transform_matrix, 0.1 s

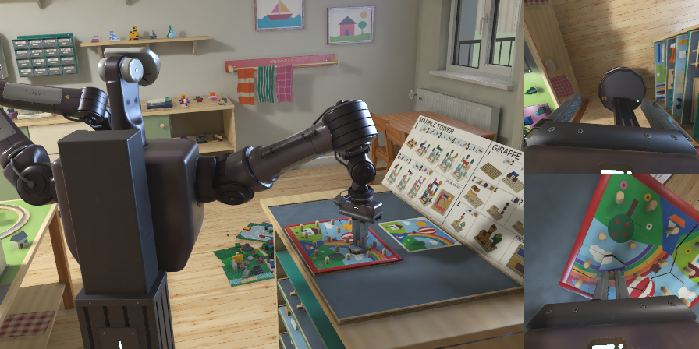R 251 -547 50, 0 0 -100, 66 75 0, 11. L 283 138 205, 0 0 -100, 0 -100 0, 110. Base. Camera -983 -361 667, 95 6 -32, 5 -100 -4
right matrix: -0.751 0.660 0.004 0.251 0.660 0.751 -0.004 -0.547 -0.006 0.000 -1.000 0.050; gripper: 0.011
left matrix: 1.000 0.000 -0.001 0.283 0.000 -1.000 0.001 0.138 -0.001 -0.001 -1.000 0.205; gripper: 0.110
base: 0.000 0.000 0.000

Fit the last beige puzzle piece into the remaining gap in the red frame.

right matrix: -0.751 0.660 0.004 0.251 0.660 0.751 -0.004 -0.548 -0.006 0.000 -1.000 0.047; gripper: 0.000
